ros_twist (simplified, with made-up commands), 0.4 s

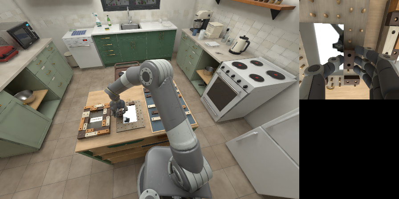R 462 436 61, 0 5 -100, -24 97 5, 24, tips 0 -24 176, 30 23 178, 0 23 178, -30 23 178. Base. Camera 16 160 814, 63 3 -78, 4 -100 0

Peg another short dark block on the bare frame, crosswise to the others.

twist: {linear: {x: -0.001, y: 0.000, z: -0.027}, angular: {x: 0.00, y: 0.00, z: 0.00}}
gripper: {position: 0.009}
thumb: {thumb_x: 0.000, thumb_y: 0.000, thumb_z: 0.000}
index: {index_x: 0.000, index_y: 0.000, index_z: 0.000}
middle: {middle_x: 0.000, middle_y: 0.000, middle_z: 0.000}
ring: {ring_x: 0.000, ring_y: 0.000, ring_z: 0.000}
cmd_vel: {linear: {x: 0.000, y: 0.000}, angular: {z: 0.000}}
